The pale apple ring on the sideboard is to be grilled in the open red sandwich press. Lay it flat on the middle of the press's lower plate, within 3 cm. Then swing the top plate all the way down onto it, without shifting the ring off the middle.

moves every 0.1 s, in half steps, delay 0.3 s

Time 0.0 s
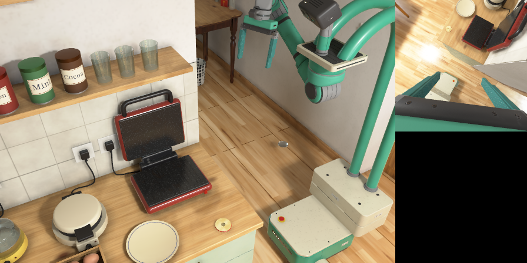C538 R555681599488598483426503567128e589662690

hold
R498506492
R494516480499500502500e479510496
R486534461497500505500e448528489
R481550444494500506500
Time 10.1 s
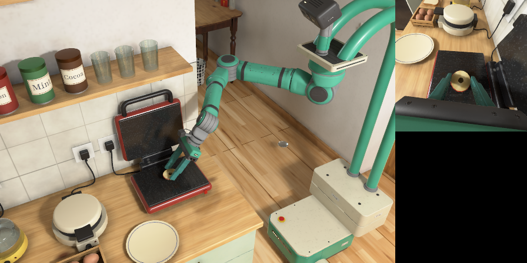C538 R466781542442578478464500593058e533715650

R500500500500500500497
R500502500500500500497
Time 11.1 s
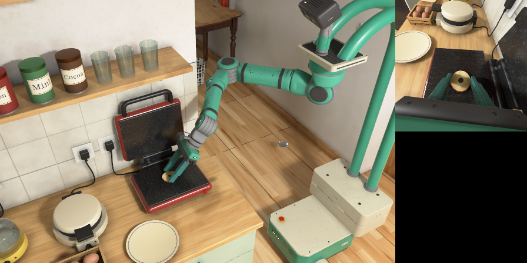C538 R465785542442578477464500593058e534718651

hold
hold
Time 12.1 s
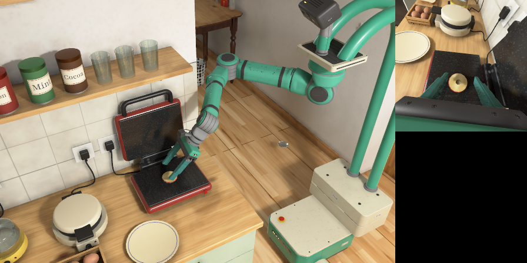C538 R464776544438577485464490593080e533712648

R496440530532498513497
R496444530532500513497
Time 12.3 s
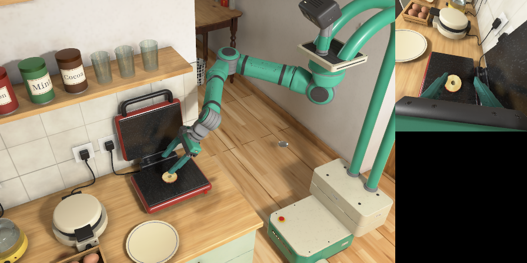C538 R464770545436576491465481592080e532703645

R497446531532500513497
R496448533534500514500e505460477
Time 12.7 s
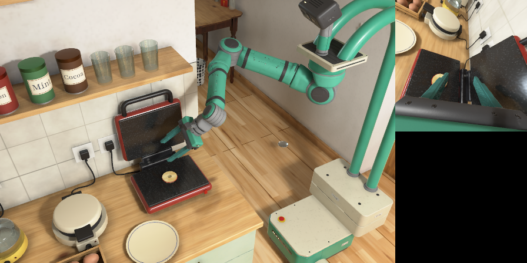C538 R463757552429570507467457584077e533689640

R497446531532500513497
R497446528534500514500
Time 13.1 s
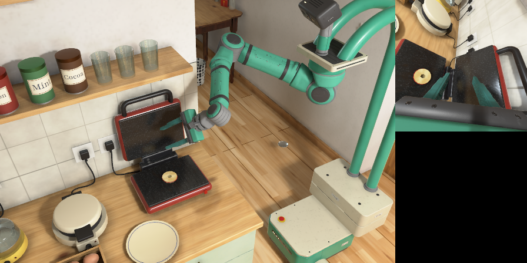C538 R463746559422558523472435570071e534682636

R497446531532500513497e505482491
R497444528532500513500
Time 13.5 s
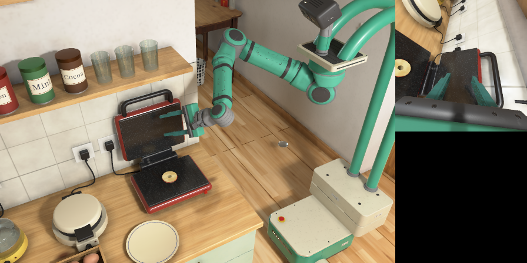C538 R462733566416541536480415548062e536676633

R489444529531498514497e504498509
R485446528529500513500e502506513
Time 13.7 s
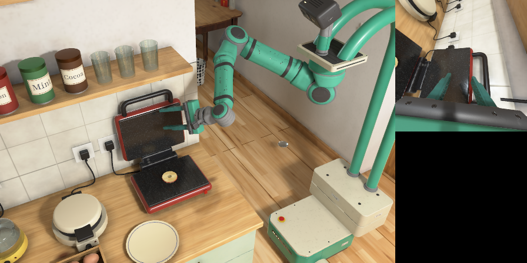C538 R461726570414532540484409538059e537672631

R480448525526500511497e504500509
R477460521519500507500e506490506
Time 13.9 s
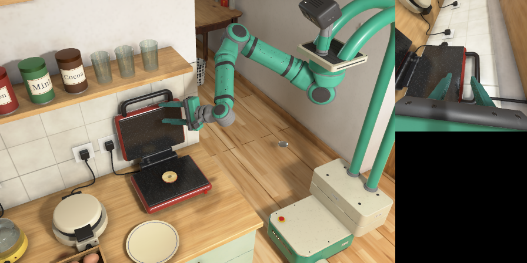C538 R460720573413523543488404526056e538669631

R484470511513500506497
R491484504507500504500
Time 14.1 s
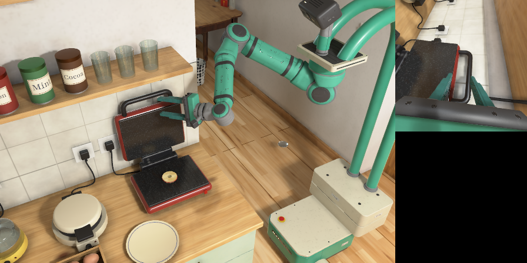C538 R459714576412514545492402516053e538670633

hold
hold
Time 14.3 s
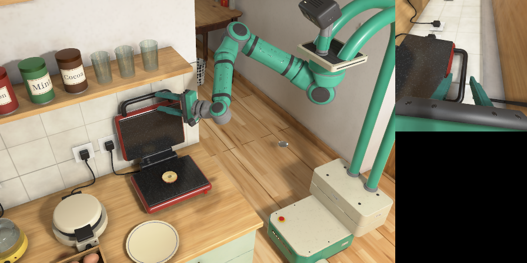C538 R456710578412509546494401509050e539669633

hold
R491502506500500500497
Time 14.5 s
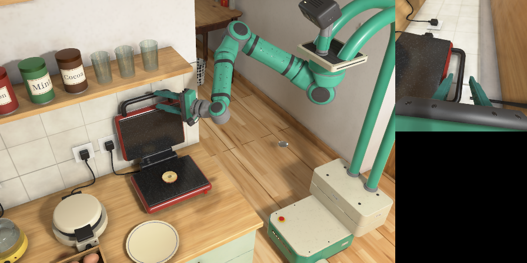C538 R456709578411507546496400508050e540668633

R480504513500500500497
R467504520500500500497
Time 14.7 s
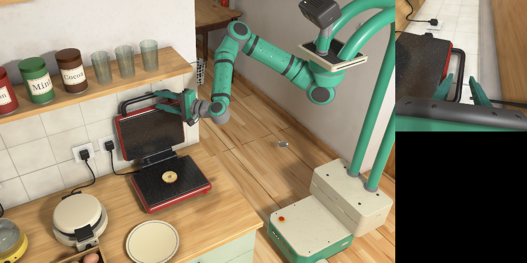C538 R456709578411507546496400508050e540668633

R461504521
R461504521
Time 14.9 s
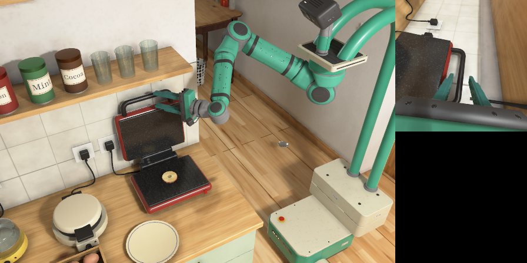C538 R454709579411507546496400508047e540668633

R464502520
R469502516
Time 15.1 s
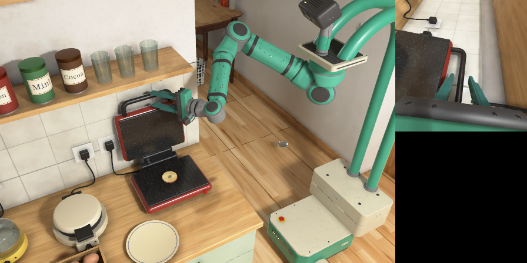C538 R452710581411507546496400508044e540668634

R478502510500498500500
R488500504500498500497
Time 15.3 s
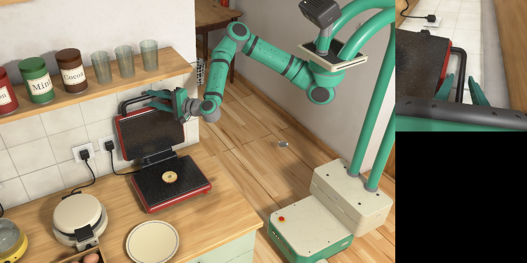C538 R447710583411507546496400508044e539669636

hold
hold
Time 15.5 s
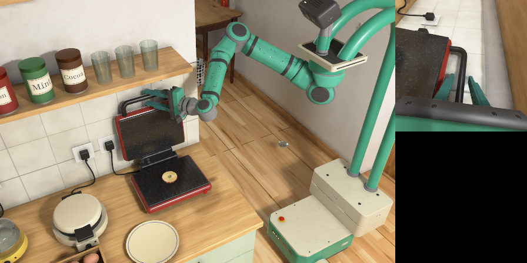C538 R443711585411507546496400508044e539670636

R503500499500500500497
R502500501500500500497
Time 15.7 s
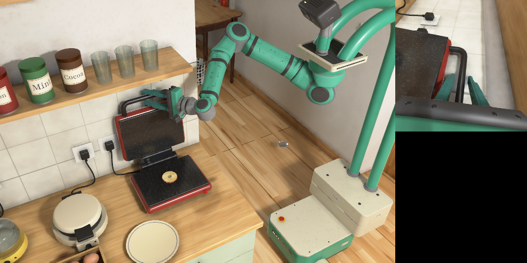C538 R442710586411507545496400508042e539670637

R500500500500500500497
hold
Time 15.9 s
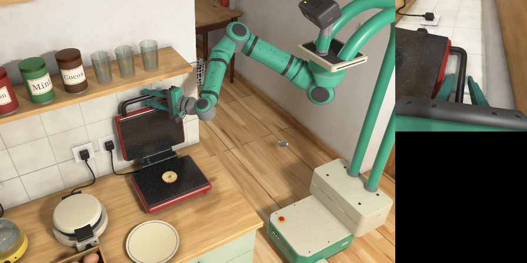C538 R442710586411507545496400508041e539670637

R500500500500500500497
R500500500
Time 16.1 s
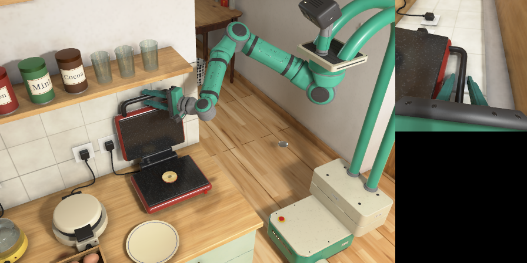C538 R442710586411507545496400508035e540670637

R500500500500500500497
hold
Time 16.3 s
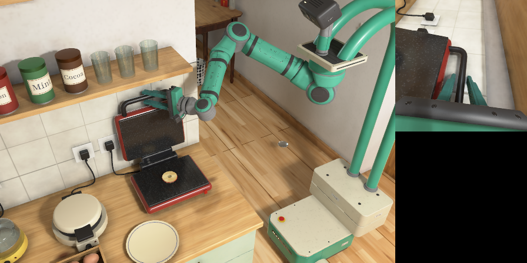C538 R442710586411507545496400508032e540670637

R500500500500500500497
hold
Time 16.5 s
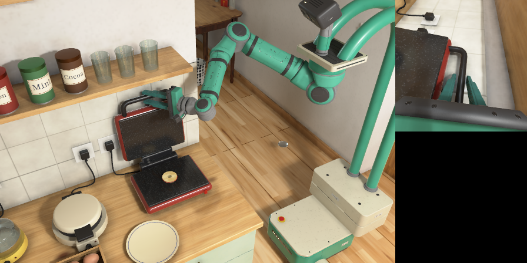C538 R442710586411507545496400508029e540670637

R500500500500500500497
hold
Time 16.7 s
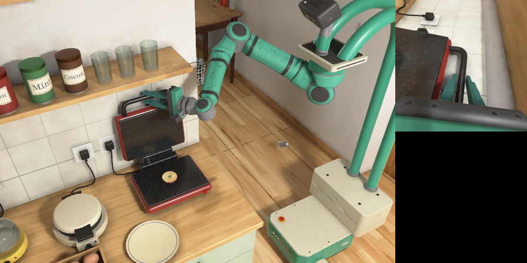C538 R442711586411507545496400508029e540670637

R500500500500500500497
hold
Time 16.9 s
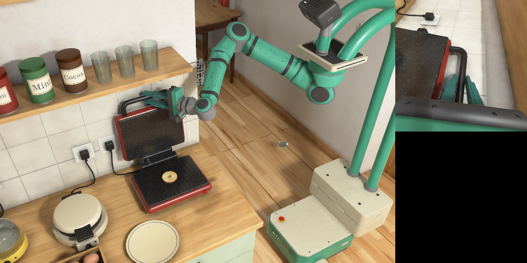C538 R442711586411507545496400508023e540670637

R500502500500500500497
hold
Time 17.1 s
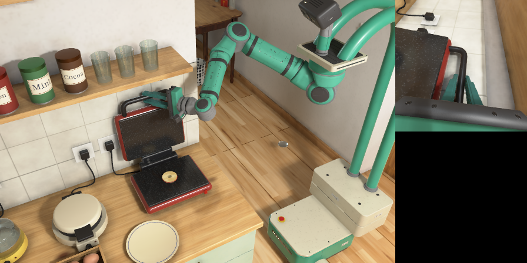C538 R442710586411507545496400508022e540670637

R500502500501500498497
R500502500501500498497
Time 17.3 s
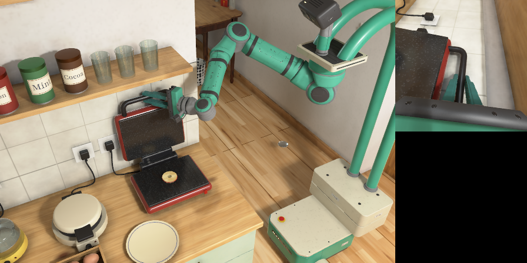C538 R442710586411507545496400508022e540670637

hold
R500502500500500500497
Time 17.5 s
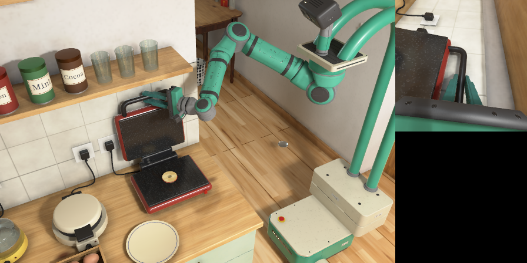C538 R442710586411507545497400508022e539670637

R500502500500500500497
hold
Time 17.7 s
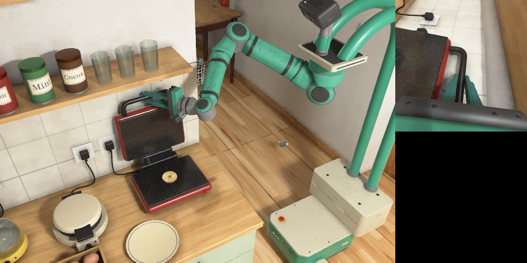C538 R442710586411507545497400508022e539670637

R501502498499500497500
R506500487498500496497
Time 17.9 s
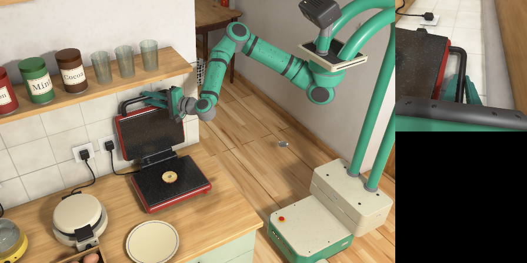C538 R442710586411506545497400508022e539670637

R513498475494500494500
R523498455491502492500
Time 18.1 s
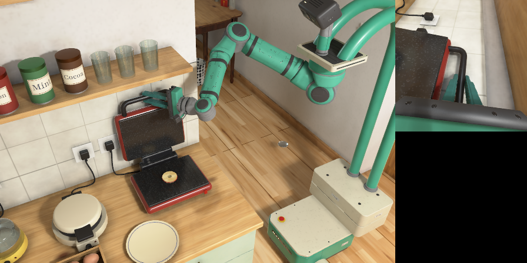C538 R442710586411506545497400508022e539670637

R531498439489502491500
R539502421485500491500
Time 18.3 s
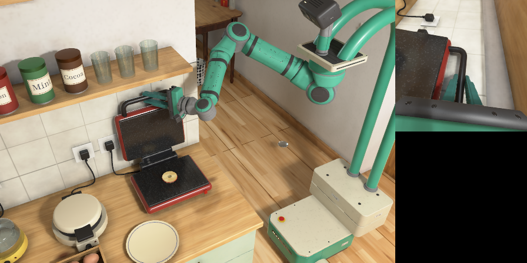C538 R443710584411508545496401509022e539670637

R545508412481498488500
R545516408480498487500
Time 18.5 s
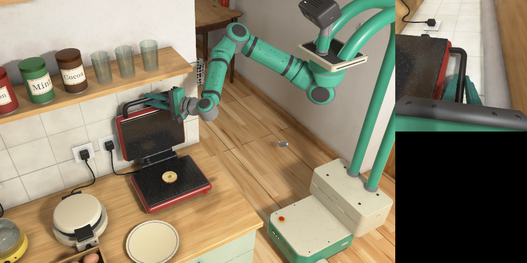C538 R446710579412512546494401513022e539670635

R545524408480500487500
R544534410480500487500
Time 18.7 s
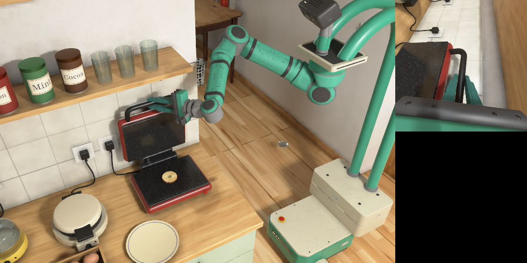C538 R450710570412518545490402519022e537671630

R541544410480498487500
R539552414478498486497
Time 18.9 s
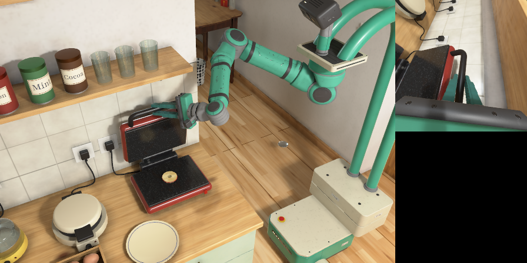C538 R456711560413524543487404527022e535672624

R537560417478500486500
R534568422478500486500e485542448
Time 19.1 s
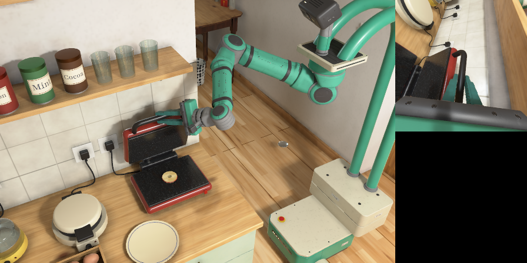C538 R459713553414529542484406532022e533675617

R529572426480500487500e489540453
R528578432480500487497e495524455
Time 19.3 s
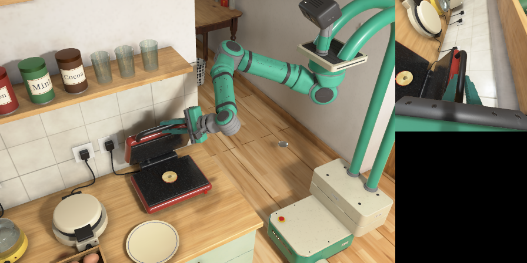C538 R465720541415537538479411541022e531679611

R525584436480498487500e495526462
R524586442480498487500e493538470
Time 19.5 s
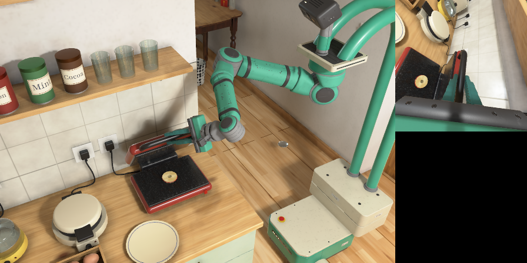C538 R470727532417544535475415547022e529684605

R524588446479500489500e496530472
R520590452479500489500e496530476
